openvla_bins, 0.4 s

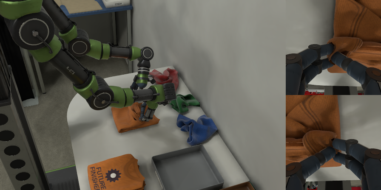R -1 110 1539, -39 75 53, 30 65 -70, 0, tips 0 -5 142, 12 7 145, -12 6 145. L -49 14 1650, -37 80 47, 31 59 -75, 0, tips 0 5 141, 12 -8 145, -12 -5 144. Base. Camera 1152, 0 -76 -65

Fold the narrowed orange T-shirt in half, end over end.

134 132 134 127 124 132 0 128 128 128 128 128 128 128 128 128 133 132 134 126 124 132 0 128 128 128 128 128 128 128 128 128 128 128 128
